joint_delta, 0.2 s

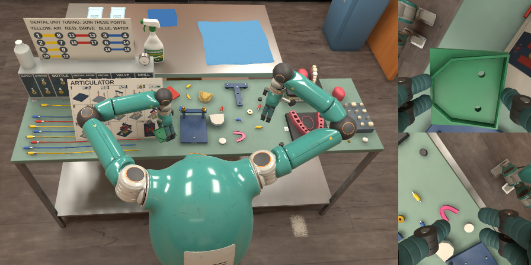R joints 94 103 -40 123 -53 111 91, 292 -328 309, -1 0 -100, -80 60 1, 27, tips 0 -23 145, 12 21 146, -12 22 146. L joints 96 52 -68 115 -85 93 106, 399 91 114, -1 1 -100, 92 39 -1, 67, tips 0 44 145, 12 -39 147, -12 -40 147. Torso joints 463. Base. Camera -532 164 1387, 57 -15 -81, -17 -98 6

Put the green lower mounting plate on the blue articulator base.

R502502502499502501500501t500499500i500501500m500500500 L521399468397469483362485t500483498i500512499m500513499 T499 B500500500
